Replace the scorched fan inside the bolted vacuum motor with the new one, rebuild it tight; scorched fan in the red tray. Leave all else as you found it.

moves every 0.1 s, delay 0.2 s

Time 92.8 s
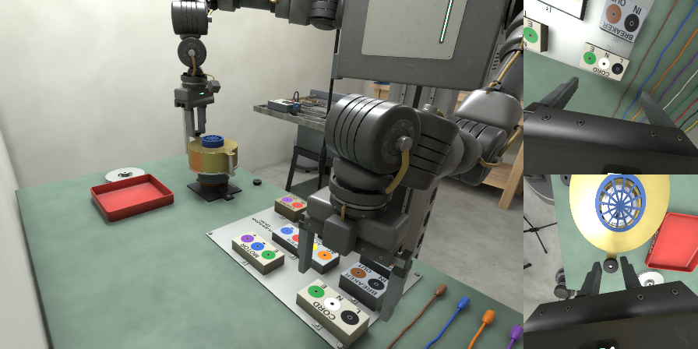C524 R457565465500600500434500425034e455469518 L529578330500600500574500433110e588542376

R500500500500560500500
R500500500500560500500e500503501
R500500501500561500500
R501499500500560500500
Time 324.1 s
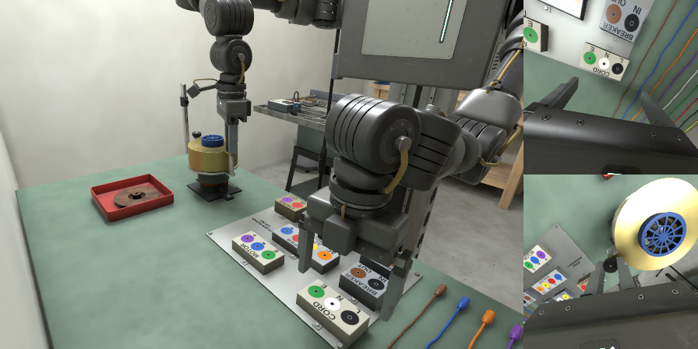C524 R484565431500600500488500599023e457472480 L530578330500600500574500433110e588542376

R500501500500558500500
R500501500500558500500
R501501500499559500500e499503502
R501501500500559500500
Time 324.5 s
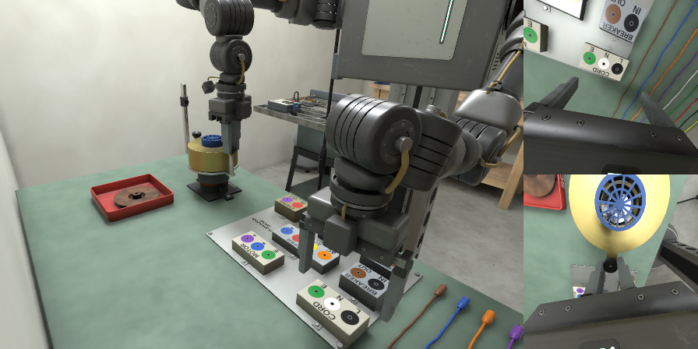C524 R484565431500600500567500574023e457472480 L530578330500600500574500433110e588542376

R501501500500558500500e500495499
R501501500500558500500
R501501500500558500500e499500501
R501501500500552500500
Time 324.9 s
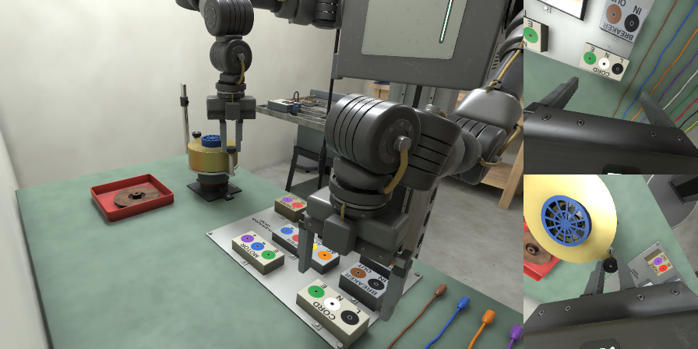C524 R484565431500600500600500497023e458471479 L530578330500600500574500433110e588541376

R501500500500544500500
R501500500499526500500
R501500500500510500500
R501500500500502500500
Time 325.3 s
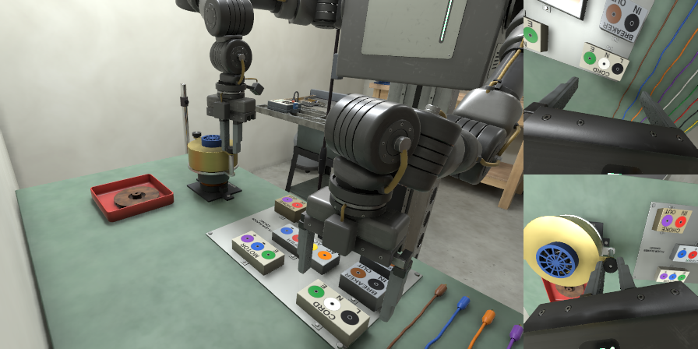C524 R484565431500600500580500441023e457472480 L529578330500600500574500433110e588541376

hold
R501500500500500500511
hold
hold
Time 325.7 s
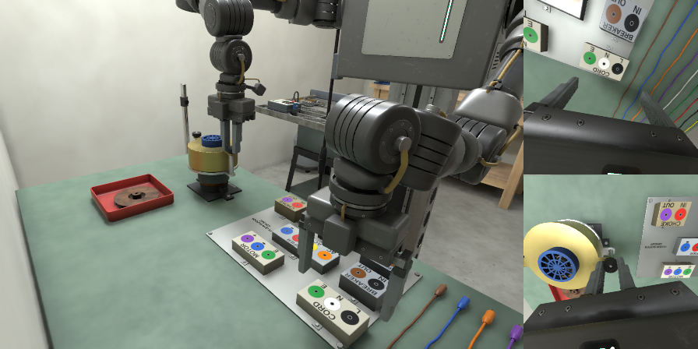C524 R484565431500600500579500439023e457472480 L529578330500600500574500433110e588541376

hold
R500500500500496500500
R500500500500481500500
R500500500500464500500e501493498
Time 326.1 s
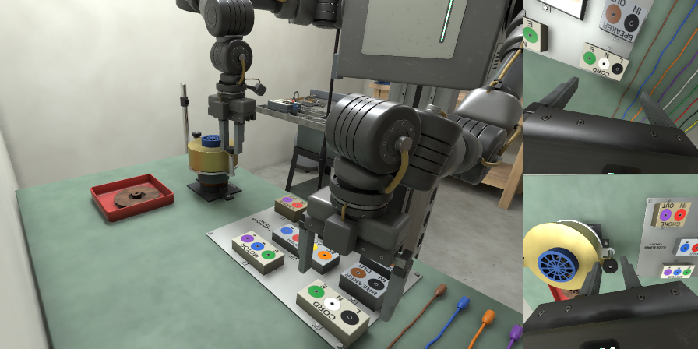C524 R484565431500600500580500441034e457473480 L530578330500600500574500433110e588541376

R500500500500451500500
R500499500500444500500
R500499500500441500500
R500500501500440500500e502494497
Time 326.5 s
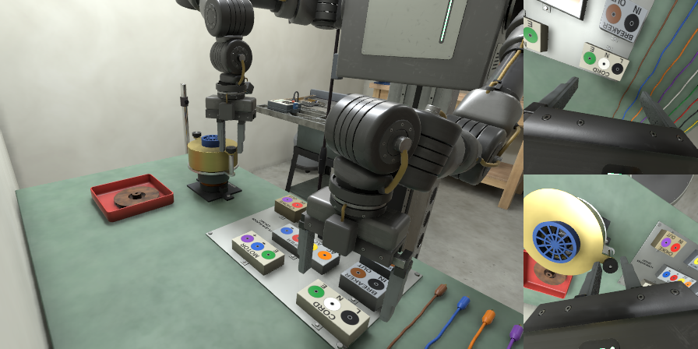C524 R484565431500600500600500502034e458470479 L530578330500600500574500433110e588542376

R500500501500440500500
R500500500500439500500
R500500500500440500500e501494498
R500500500500439501500
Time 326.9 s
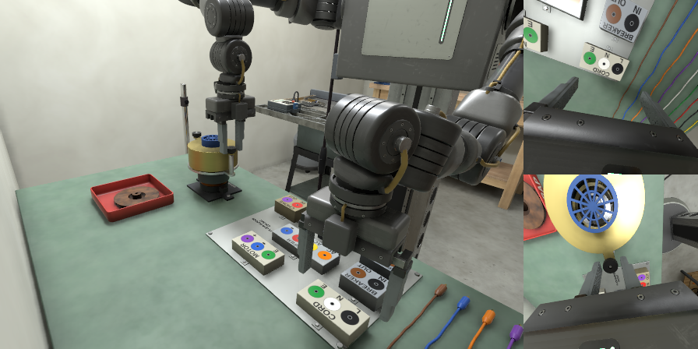C524 R484565432500600500563500578034e458468479 L530578330500600500574500433110e588542376

R500499500500440501500
R501499500500440500500e502494497
R500500500500440500500
R500500500500440500500
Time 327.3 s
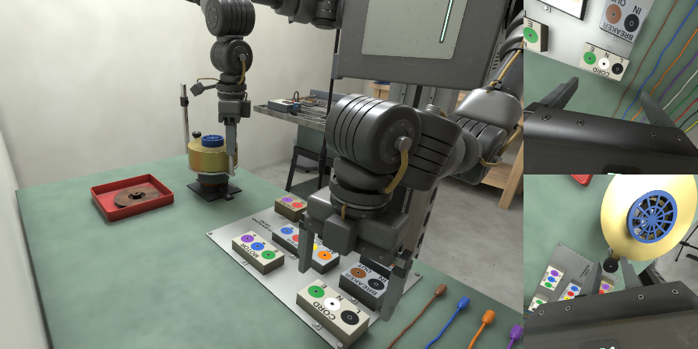C524 R484565431500600500480500598034e459466478 L530578330500600500574500433110e588542376

R500500500500439500500e502493497
R500499500500440500500
R500499500500440500500
R501500500500440500500
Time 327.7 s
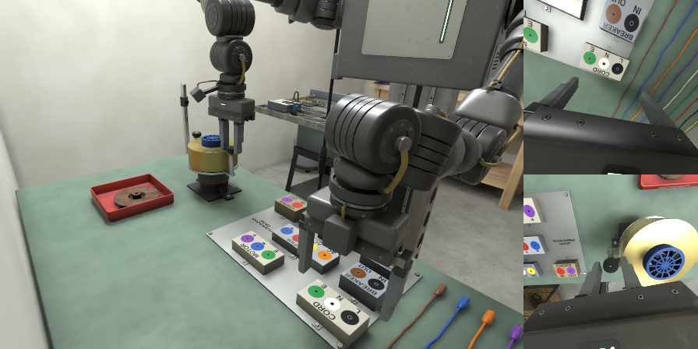C524 R484565431500600500412500547034e459463477 L529578330500600500574500433110e588541376

R500500500500440500500
R500500500500440500500e500502500
R500500500500440500500
R500500500500440500500
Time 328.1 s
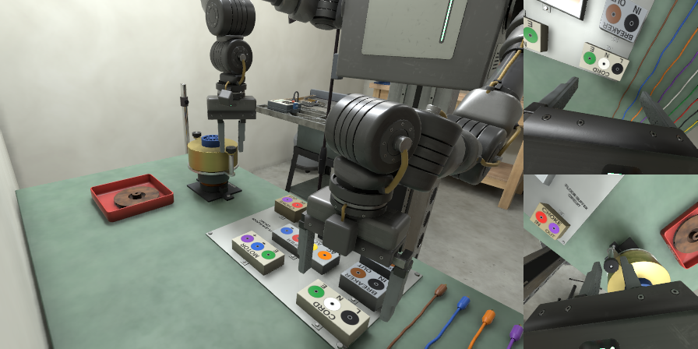C524 R484565431500600500408500461034e460462476 L530578330500600500574500433110e588542376

R500499500500440500500
R500499500500441500500e499503502
R500500500500446500500
R500500500500455500500
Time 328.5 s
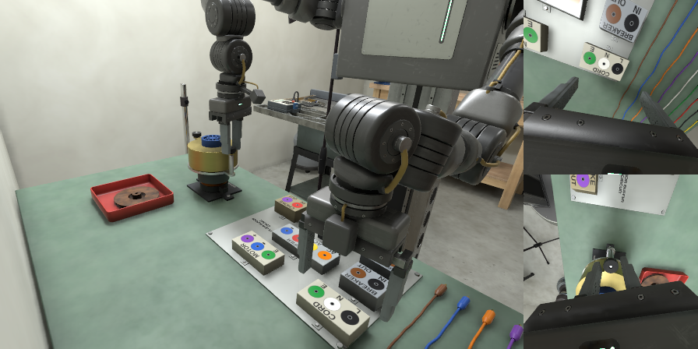C524 R484565431500600500471500404034e460462477 L530578330500600500574500433110e588542376

R500500500500473500500
R501500500500490500500
hold
hold
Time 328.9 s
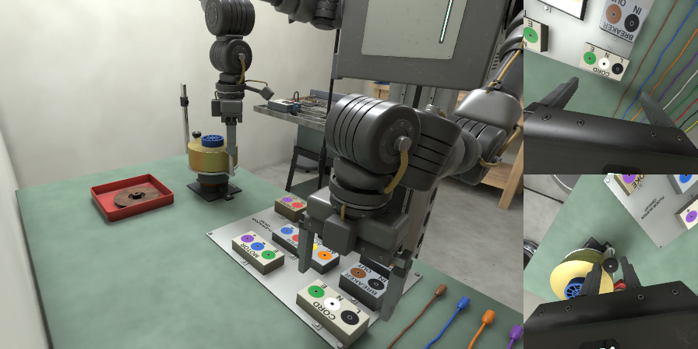C524 R484565431500600500513500401034e460463477 L530578330500600500574500433110e588542376

R500500500500501500466
hold
R500500500500500500500
hold
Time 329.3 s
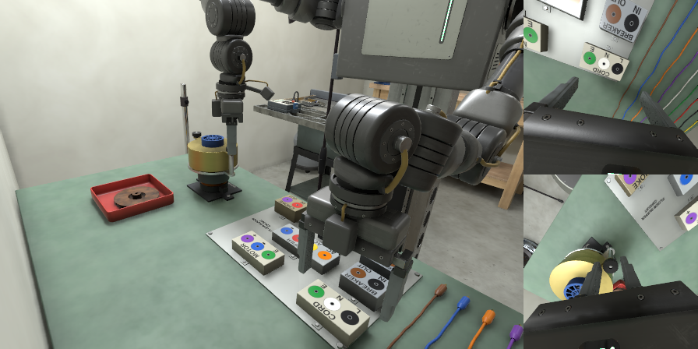C524 R484565431500600500513500401023e460463477 L530578330500600500574500433110e588542376

R500499500500503500500
R500499500500518500500
R500500500500536500500
R500500500500549500500
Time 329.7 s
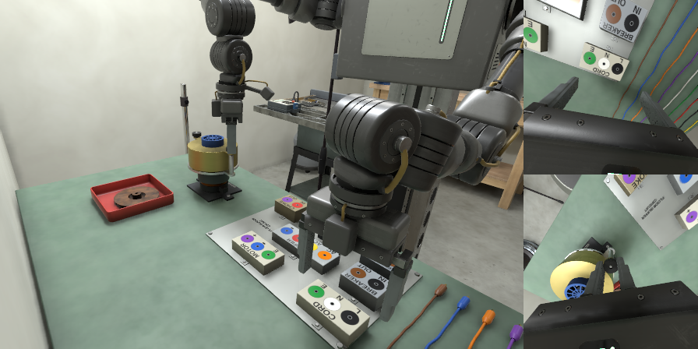C524 R484565431500600500503500400023e459463477 L530578330500600500574500433110e588542376

R500500500500557500500
R500500500500559500500e498503503
R500500500500560500500
R500500501500559500500
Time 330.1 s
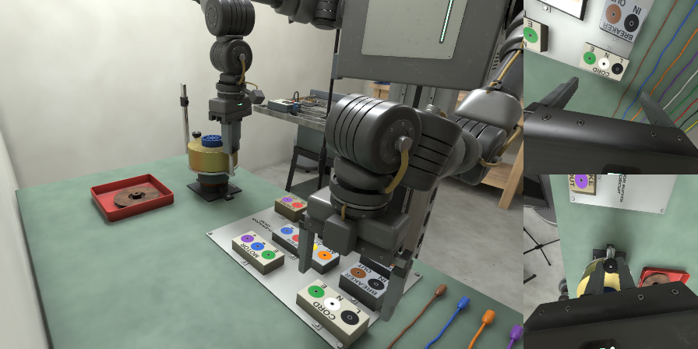C524 R484565431500600500431500428023e459466478 L530578330500600500574500433110e588542376

R500500501500559500500
R500500501500560500500e499503502
R501500501500561500500
R501500501500561500500
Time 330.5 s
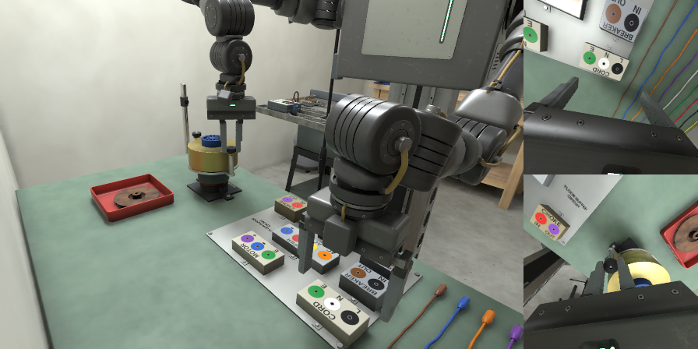C524 R484565431500600500400500506023e458468479 L530578330500600500574500433110e588542376

R501500501500560500500
R501500501500560500500e498504503
R501500501500560500500
R501500500500560500500
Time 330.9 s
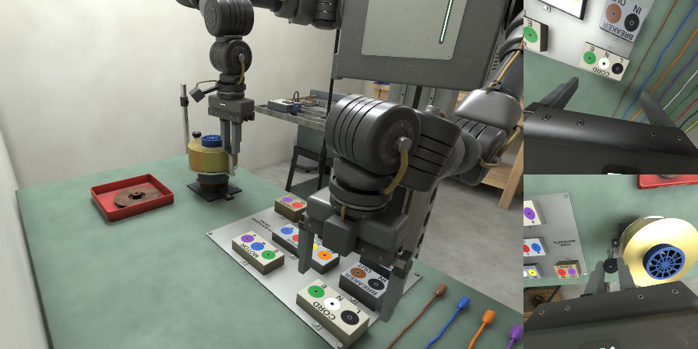C524 R484565431500600500441500581023e458470479 L529578330500600500574500433110e588542376

R501500500499560500500e500504501
R501500500499560500500
R501500500500560500500e501496498
R501500500500560500500e501494498
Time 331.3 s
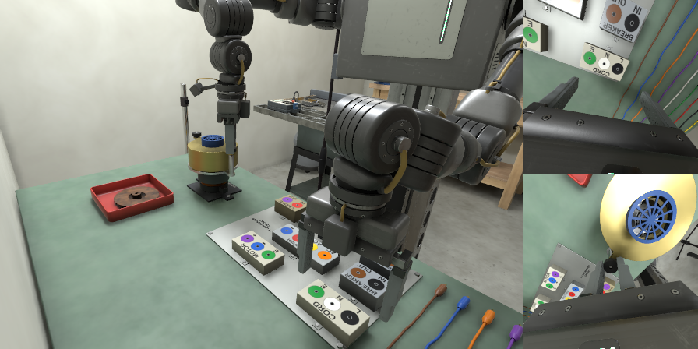C524 R484565431500600500525500597023e457472480 L529578330500600500574500433110e588542376

R501500500499560500500
R501500500500560500500
R501500500500560500500e500504500
R501500499499560500500e500497500
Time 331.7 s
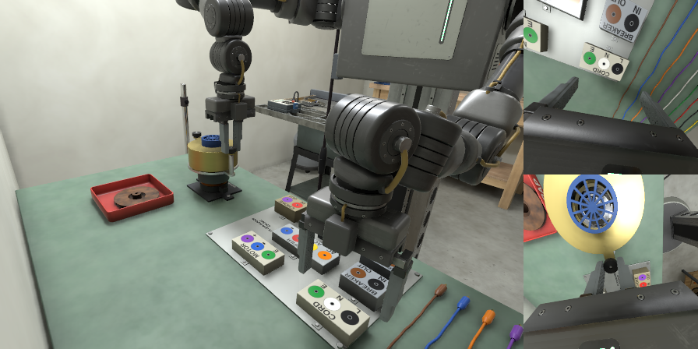C524 R484565432500600500590500543023e457472480 L529578330500600500574500433110e588542376

R501500499500560500500e500494499
R501500499500555500500
R500500499500545500500
R500500499500527500500e499500501
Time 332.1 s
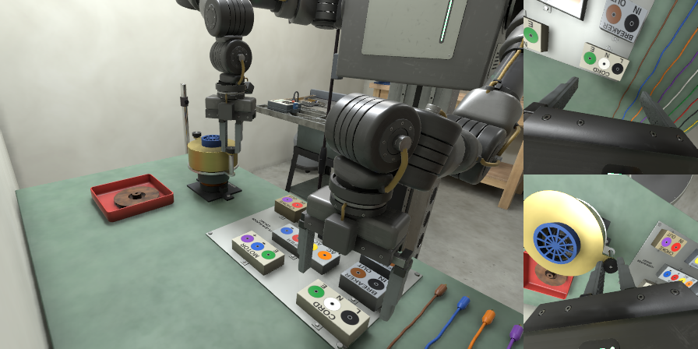C524 R484565432500600500592500461023e458471480 L530578330500600500574500433110e588542376

hold
R500499500500502500500
hold
hold
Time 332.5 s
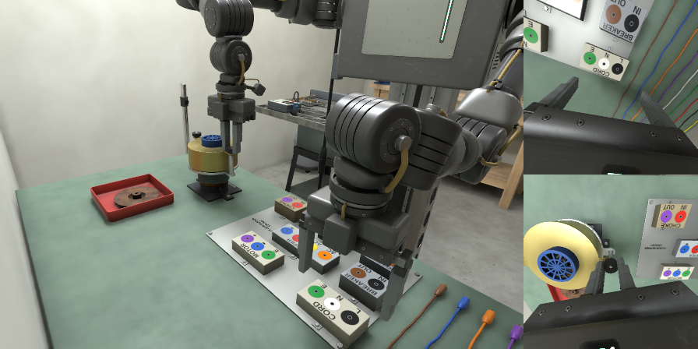C524 R484565432500600500580500440023e458471480 L530578330500600500574500433110e588541376

R500499499500500500511
hold
hold
hold
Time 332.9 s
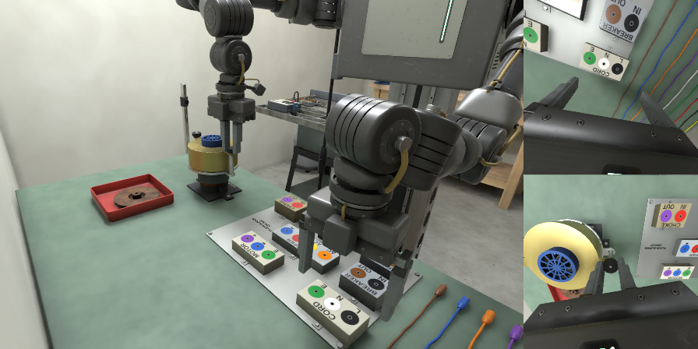C524 R484565431500600500580500440034e458471480 L530578330500600500574500433110e588541376

R500500501500497500500
R500500501500481500500
R501500500500464500500
R501500500500451500500
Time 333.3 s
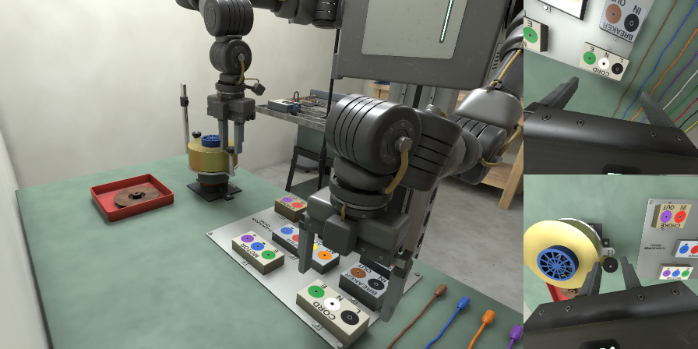C524 R484565431500600500586500449034e458471480 L530578330500600500574500433110e588541376

R500500500500443500500e501493498
R500500500500441500500
R500500500500440501500
R501500500500440500500e501494498
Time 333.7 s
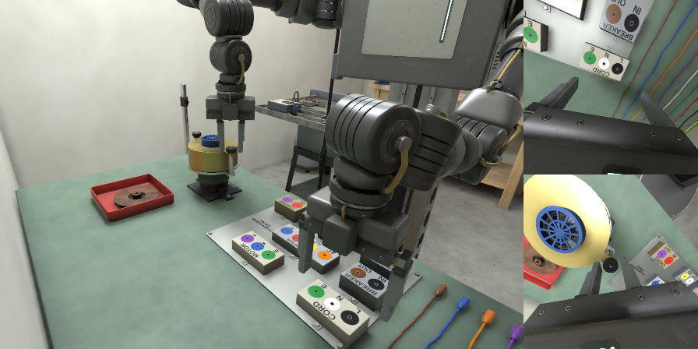C524 R484565431500600500597500524034e458469479 L529578330500600500574500433110e588541376

R500500500500440500500
R500500501500440500500
R500499500500439500500e501493499
R500499500500439500500
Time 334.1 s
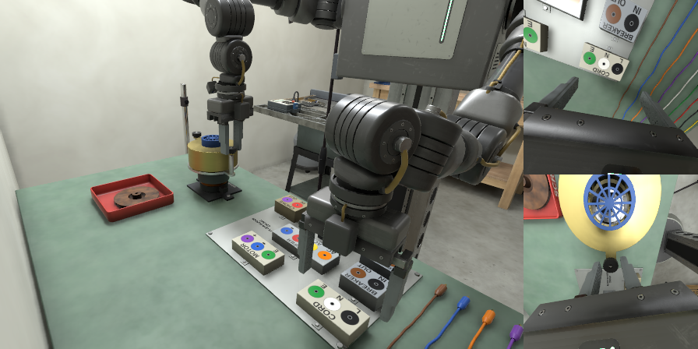C524 R484565431500600500544500590034e458467478 L530578330500600500574500433110e588542376

R501500500500440500500
R501500500500440500500e501493498
R500500500500440500500
R500500500500440500500
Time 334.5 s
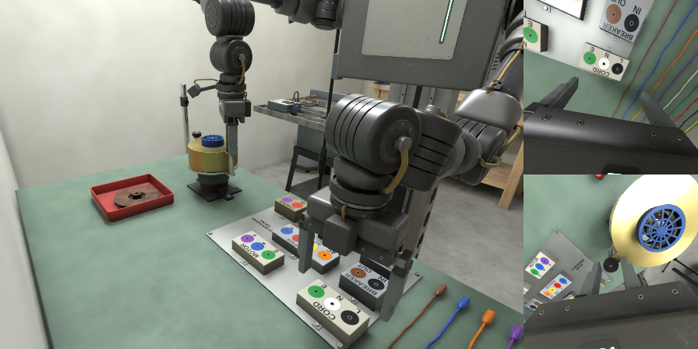C524 R484565431500600500458500591034e459464477 L529578330500600500574500433110e588542376

R500500501500440500500e503493496
R500500500500440500500e501496499
R500499500500440500500e499503502
R500500500500440500500
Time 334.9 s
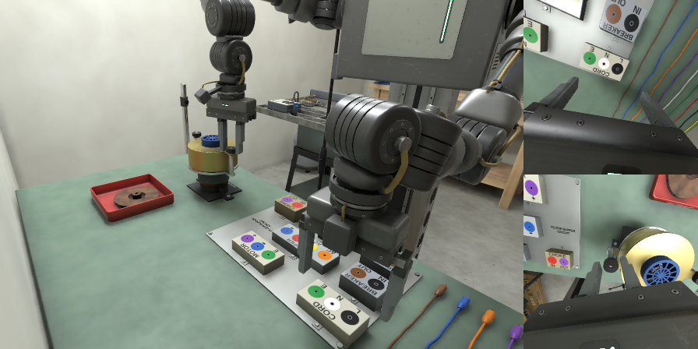C524 R484565431500600500403500525034e460462476 L530578330500600500574500433110e588542376

R500500500499440500500
R500500500500440500500
R500499500500440500500e500502500
R500499500500441500500
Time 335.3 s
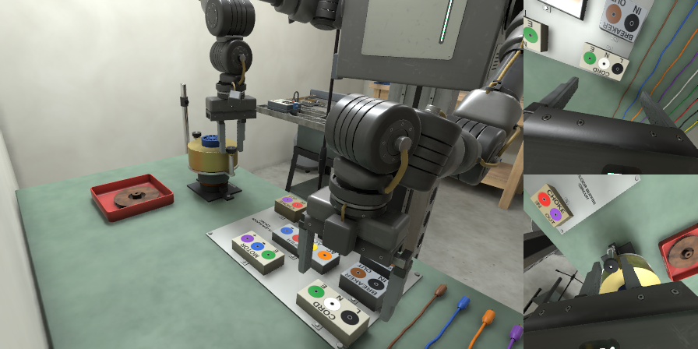C524 R484565431500600500419500441034e460462476 L529578330500600500574500433110e588542376

R500500500500441500500
R500500500500445500500
R500500500500454500500
R500500500500473500500
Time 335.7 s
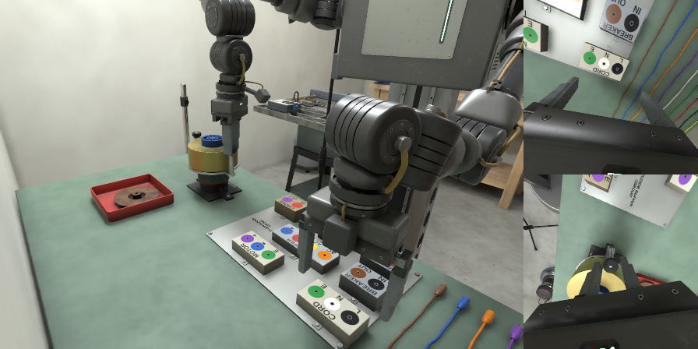C524 R484565431500600500490500401034e460462476 L529578330500600500574500433110e588542376

R501500500500490500500
hold
hold
R500500500500501500466
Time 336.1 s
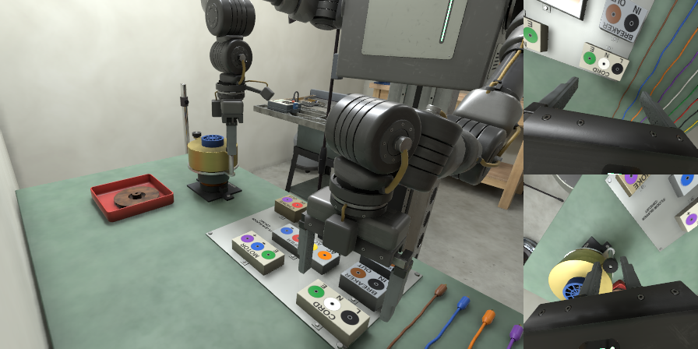C524 R484565431500600500515500401034e460462476 L530578330500600500574500433110e588542376

hold
hold
hold
hold
hold
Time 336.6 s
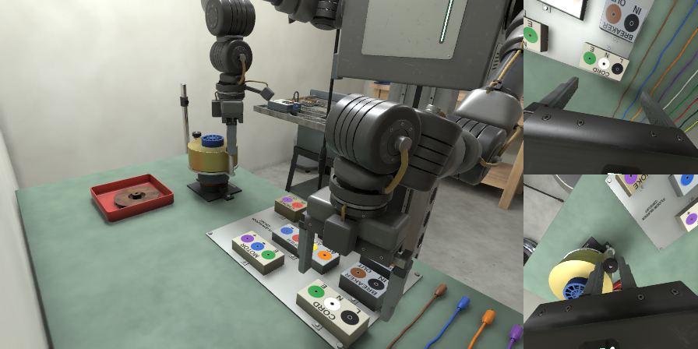C524 R484565431500600500514500401023e460462476 L530578330500600500574500433110e588542376

R500500500500503500500
R500500500500518500500
R500500500500536500500
R500500500500550500500
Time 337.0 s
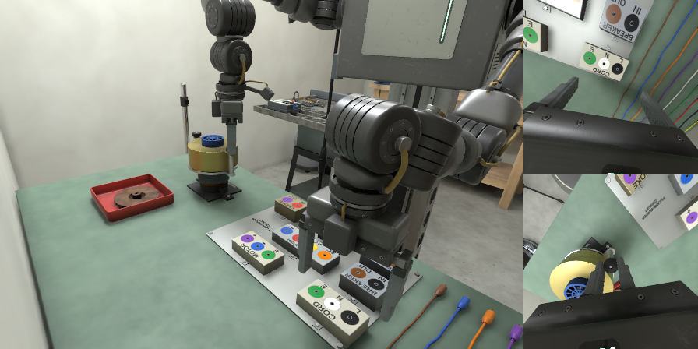C524 R484565431500600500504500400023e460462476 L530578330500600500574500433110e588542376

R500500500500556500500e498503503
R500500500500560500500
R500500500500560500500
R500500500500560500500e498505503
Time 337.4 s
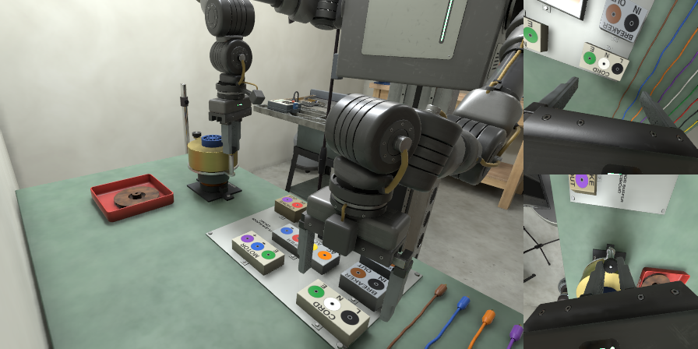C524 R484565431500600500432500427023e459465477 L530578330500600500574500433110e588541376

R500500501500560500500
R500500501500561500500
R501500501500560500500e499504502
R501500501500561500500
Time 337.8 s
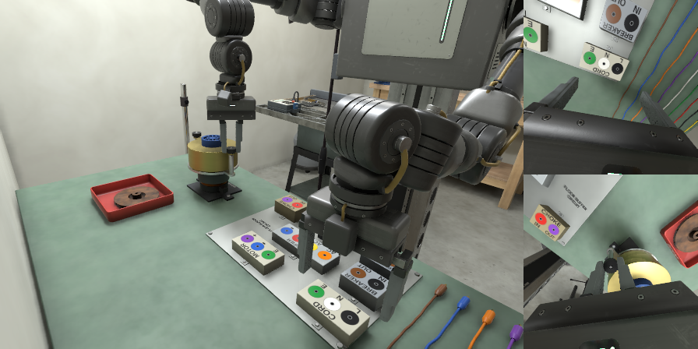C524 R484565431500600500400500505023e458467478 L530578330500600500574500433110e588541376

R501500501500559500500
R501500500500559500500
R501500500500560500500e499503501
R501500500500560500500
